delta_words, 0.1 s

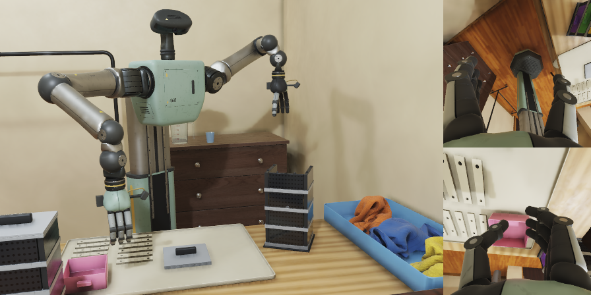R -322 462 1175, 1 100 0, 39 -1 -92, 29, tips 0 -24 144, 23 23 146, 0 23 146, -23 23 147. L 253 162 1860, 0 100 0, -38 0 -93, 126, tips 0 76 145, 23 -74 147, 0 -74 147, -23 -74 147. Base. Camera 607, -1 17 99, 100 3 0

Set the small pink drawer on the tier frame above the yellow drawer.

R left 36 down 21 near 34 cw 6 open 1t500500500i500500500m500500500r500499500 L right 0 B500500500
